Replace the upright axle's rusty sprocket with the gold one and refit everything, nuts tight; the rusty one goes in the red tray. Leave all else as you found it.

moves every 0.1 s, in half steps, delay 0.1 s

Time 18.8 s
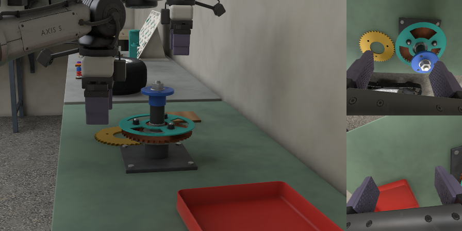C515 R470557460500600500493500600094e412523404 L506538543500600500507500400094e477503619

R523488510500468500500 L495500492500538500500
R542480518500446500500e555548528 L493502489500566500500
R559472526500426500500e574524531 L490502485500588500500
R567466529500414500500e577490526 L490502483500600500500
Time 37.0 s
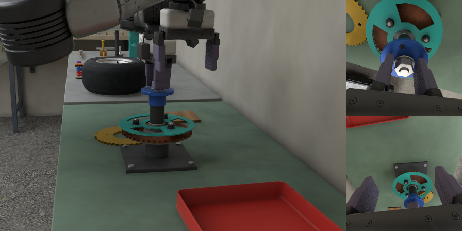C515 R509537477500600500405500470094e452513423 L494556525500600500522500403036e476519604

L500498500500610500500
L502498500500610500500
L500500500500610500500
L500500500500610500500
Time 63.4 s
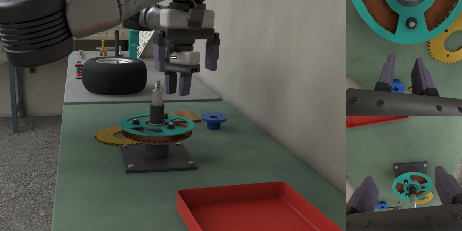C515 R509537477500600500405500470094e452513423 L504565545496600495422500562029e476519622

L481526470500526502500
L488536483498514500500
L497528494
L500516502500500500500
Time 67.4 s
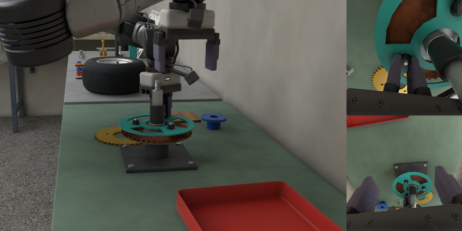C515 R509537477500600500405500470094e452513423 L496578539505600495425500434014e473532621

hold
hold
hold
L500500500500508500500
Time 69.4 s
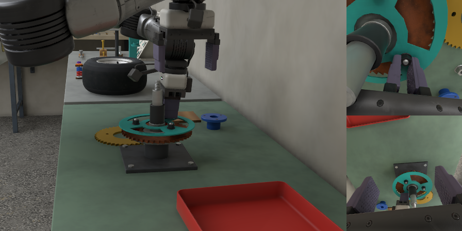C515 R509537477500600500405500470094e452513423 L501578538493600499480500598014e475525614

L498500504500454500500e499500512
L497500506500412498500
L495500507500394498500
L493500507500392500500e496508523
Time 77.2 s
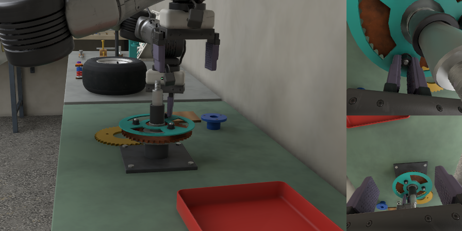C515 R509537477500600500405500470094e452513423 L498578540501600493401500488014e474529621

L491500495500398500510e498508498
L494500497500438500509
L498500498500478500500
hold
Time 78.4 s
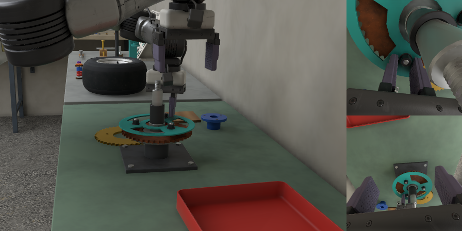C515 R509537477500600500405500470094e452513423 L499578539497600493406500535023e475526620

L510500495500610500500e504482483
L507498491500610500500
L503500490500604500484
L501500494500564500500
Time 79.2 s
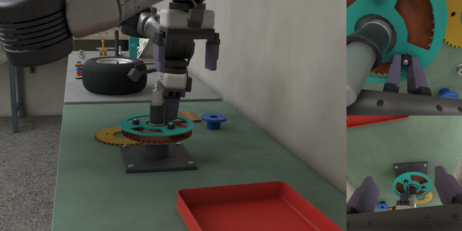C515 R509537477500600500405500470094e452513423 L501578538493600499481500598014e476524614

L500500500500492500500
L498500504500452500500
L497500506500412498500
L495500509500394498500e497508524
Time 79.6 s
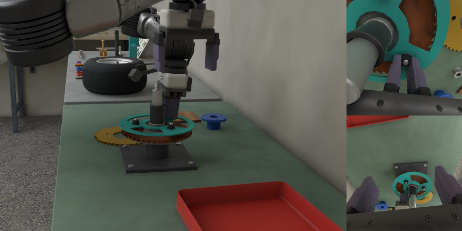C515 R509537477500600500405500470094e452513423 L500578538493600497457500590014e475525616

L493500507500390500500e497504524
L490500505498390500500
L490500503498390500500
L490500501500390500500
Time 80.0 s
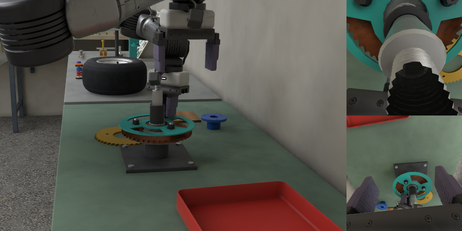C515 R509537477500600500405500470094e452513423 L499578540498600493404500529014e474527621

L490500499500390500500
L490500497500390500500e498508500
L489500495500398500500
L494500497500438500500
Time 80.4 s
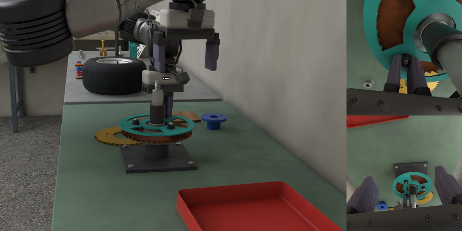C515 R509537477500600500405500470094e452513423 L496578539504600494414500449014e474530621

L498500498500478500500
hold
hold
L500500500500502500510
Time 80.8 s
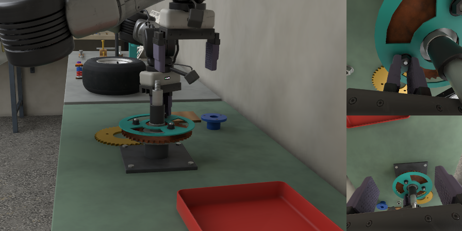C515 R509537477500600500405500470094e452513423 L496578539505600495425500434014e474530621

L500500500500502500509
hold
hold
hold
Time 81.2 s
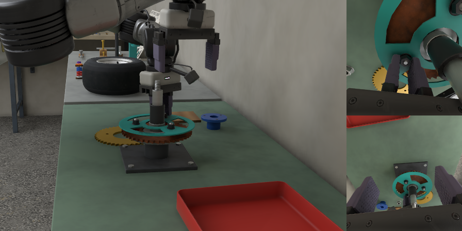C515 R509537477500600500405500470094e452513423 L496578539505600495425500434023e474530621

hold
L500500500500506500500
L504500502500546500500
L509500505500588500500
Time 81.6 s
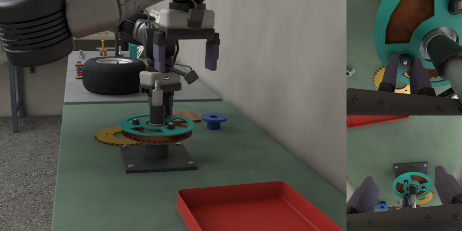C515 R509537477500600500405500470094e452513423 L496578539504600494416500446023e474530621

L511500505500606500500
L510500503500610500500
L510498497500610500500
L512500495500610500500e505482487
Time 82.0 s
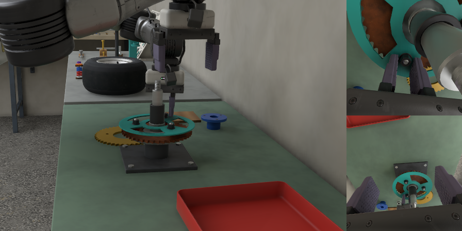C515 R509537477500600500405500470094e452513423 L499578540499600493403500525023e474527621

L510500495500610500500e506482481
L510500495500610500500e506486477
L507500491500610500500
L503500490500602500484
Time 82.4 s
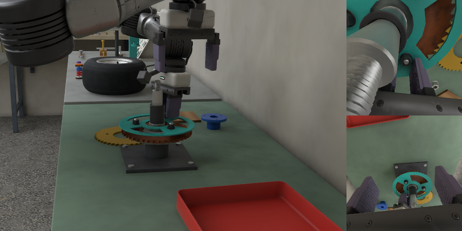C515 R509537477500600500405500470094e452513423 L501578538494600497454500589023e475524616

L501500494500564500500
hold
hold
hold
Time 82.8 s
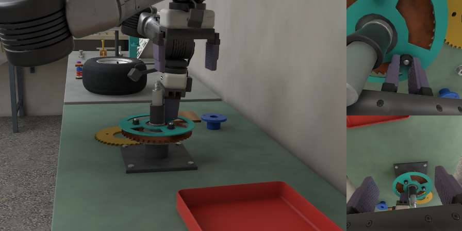C515 R509537477500600500405500470094e452513423 L501578538493600498481500598014e476524614

hold
L500498500500492500500
L498498504500454500500
L497498506500412500500e498506518
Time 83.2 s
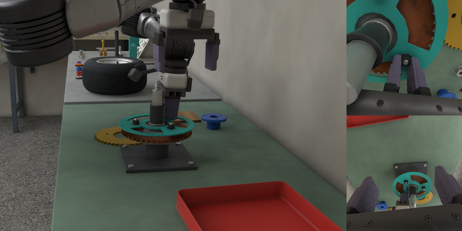C515 R509537477500600500405500470094e452513423 L501578538493600497466500594014e475524615

L495498509500394500500
L493498507500390500500
L490498505500390500500e498506516
L490498503500390500500e497504514
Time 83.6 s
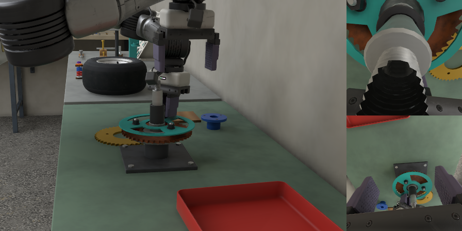C515 R509537477500600500405500470094e452513423 L499578540497600493408500539014e475526620

L490498501500390500500e497508510
L490498499500390500500e497512506
L489498495500392500500e498512498
L489498495500398500510
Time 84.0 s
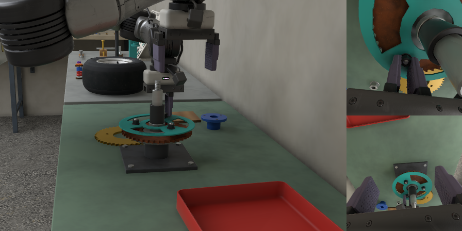C515 R509537477500600500405500470094e452513423 L497578540503600494409500458014e474528621

L494498497500436500509
L498498498500478500500
hold
L500502500500508500500
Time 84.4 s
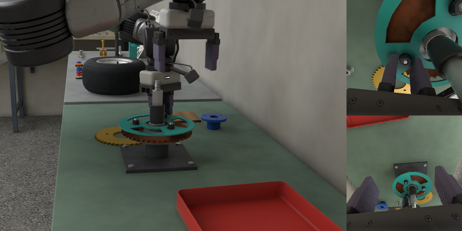C515 R509537477500600500405500470094e452513423 L496577539505600495425500434024e474530621

L504502502500548500500
L509500505500588500500
L511500505500606500500
L510500503500608500500
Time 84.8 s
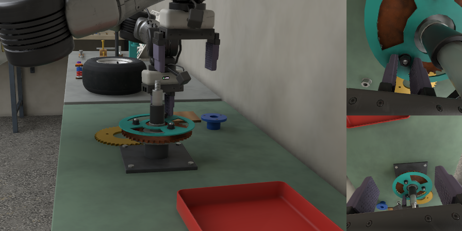C515 R509537477500600500405500470094e452513423 L497578540501600493401500483023e474528621

L512500497500610500500e505480491
L512500495500610500500
L510498495500610500500
L508500495500610500500
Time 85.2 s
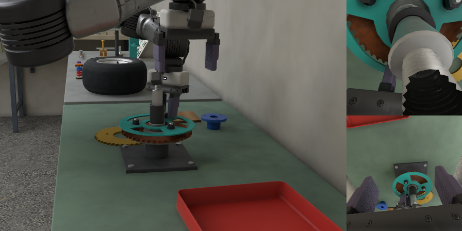C515 R509537477500600500405500470094e452513423 L500578539495600494422500562023e475525619

L505500491500610500500
L505500489500604500484e503486476
L503500494500564500500
L502500498500522498500
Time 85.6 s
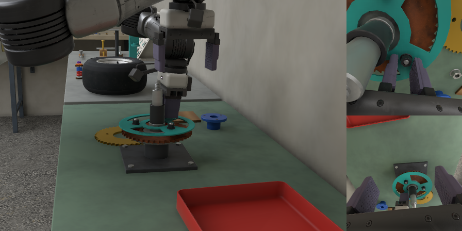C515 R509537477500600500405500470094e452513423 L501578537493600498479500598023e476523614

hold
L500500500
hold
L500500500500492500500
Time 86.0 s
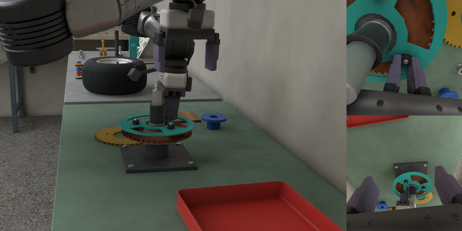C515 R509537477500600500405500470094e452513423 L501578538493600499481500598014e476523614

L498500504500452500500
L497500506500412500500
L493500507500394500500
L493500507500390500500e497506524
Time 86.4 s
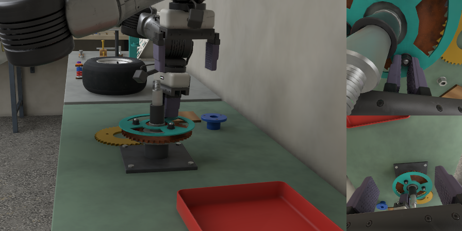C515 R509537477500600500405500470094e452513423 L500578539495600496432500573014e475525618

L490500505498390500500e498504520
L490500503500390500500
L488500499500390500500
L490500497500390500500
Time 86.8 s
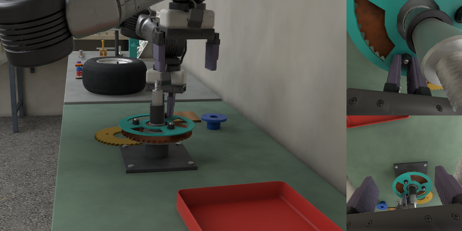C515 R509537477500600500405500470094e452513423 L498578540500600493400500498014e475527621

L489500495500390500500
L491500495498398500500e498512496
L493500495498436500500e500504496
hold
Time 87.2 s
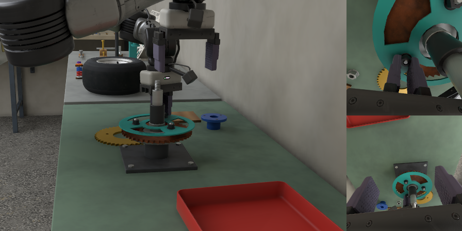C515 R509537477500600500405500470094e452513423 L496578539505600495424500435014e474529621

hold
L500500498500500500500
hold
L500500500500500500510
L500500500500500500509
hold
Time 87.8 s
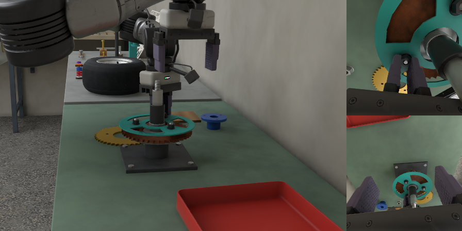C515 R509537477500600500405500470094e452513423 L496578539505600495425500434014e474529621

hold
L500500500500508500500
L504500502500548500500
L509500505500588500500
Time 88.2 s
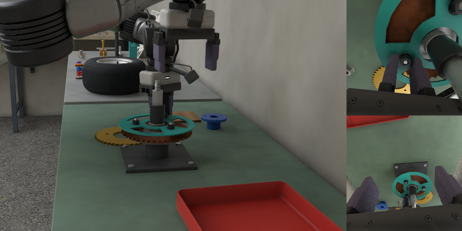C515 R509537477500600500405500470094e452513423 L496578539504600495420500440023e474529621

L511500505500606500500
L512500503500610500500
L512500499500610500500
L510500495500610500500e505482487
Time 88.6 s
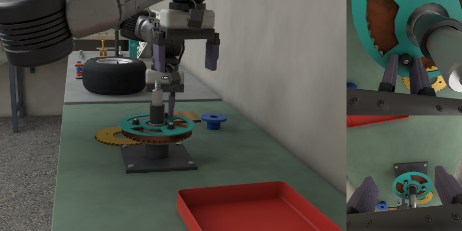C515 R509537477500600500405500470094e452513423 L499578540499600493401500515023e475526621

L509500493500610500500
L509498493500610500500
L505500491500610500500
L503500492500602500484
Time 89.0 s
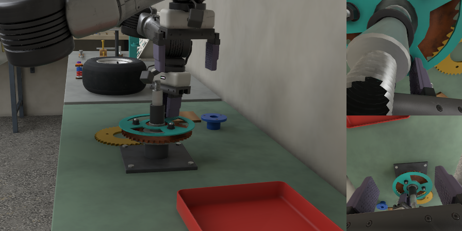C515 R509537477500600500405500470094e452513423 L500577538494600496445500583023e476524616

L503500494500564500500
L502500498
hold
hold
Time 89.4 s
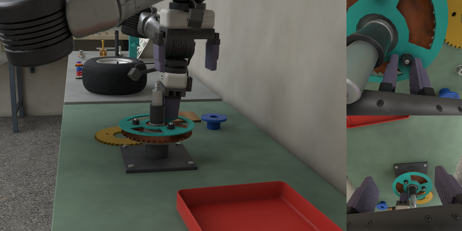C515 R509537477500600500405500470094e452513423 L501578538493600499481500598015e476523614

hold
L500500500500492500500
L498500504500454500500e499498512
L497500506500412498500
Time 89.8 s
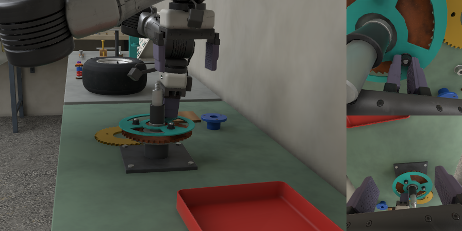C515 R509537477500600500405500470094e452513423 L501578538493600498474500597014e476523615

L495500507500394500500
L493500507500390500500e496506523
L490500505500390500500e496504523
L490500503500390500500
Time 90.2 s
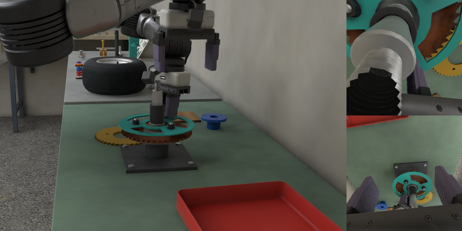C515 R509537477500600500405500470094e452513423 L499578540497600494412500548014e475525620

L488500501500390500500
L490500497500390500500
L489500495500390500500
L491500495500398500510e498510498
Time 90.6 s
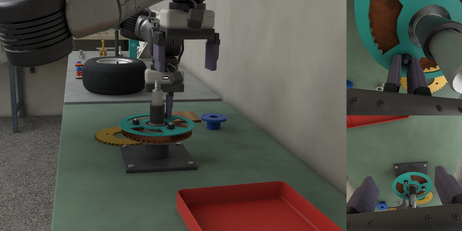C515 R509537477500600500405500470094e452513423 L497578540502600494405500467014e474528621

L493500495500436500509e500502496
L498500498
hold
hold
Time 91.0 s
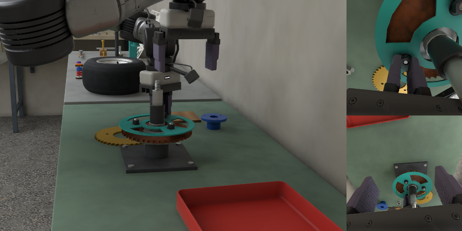C515 R509537477500600500405500470094e452513423 L496577539505600495425500434022e474529621

hold
L502500500500508500500
L504500502500546500500
L508500503500588500500
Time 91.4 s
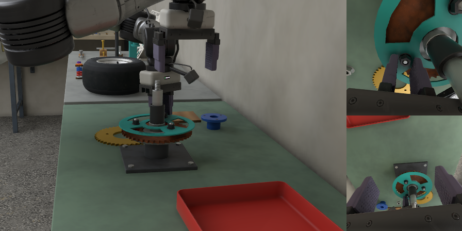C515 R509537477500600500405500470094e452513423 L496578539504600495420500440023e474528621

L511500505500606500500
L510500503500608500500
L510500499500610500500
L512500497500610500500e505480489
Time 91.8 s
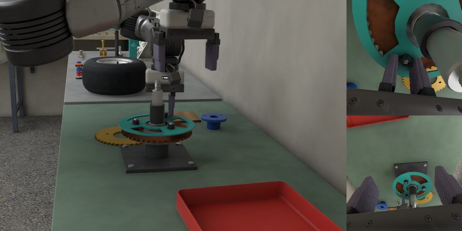C515 R509537477500600500405500470094e452513423 L498578540499600493401500514023e475526621

L510500495500612500500
L509498493500612500500
L507500491500610500500
L505500489500602500484
